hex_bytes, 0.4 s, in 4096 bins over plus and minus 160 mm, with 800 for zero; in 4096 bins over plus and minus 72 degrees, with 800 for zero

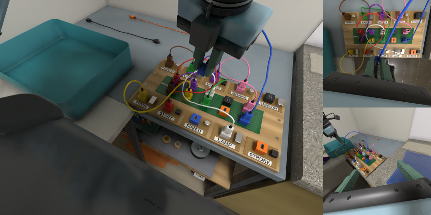R 446 164 15, -34 40 85, 93 -1 38, 110. L 84 197 237, 5 98 16, 74 7 -66, 17. Base. Head 28 55. Camera 1264, 0 82 57, 100 0 0

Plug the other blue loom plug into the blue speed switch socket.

800800800800800800000718919C0D826A676E0FFF800800800800800
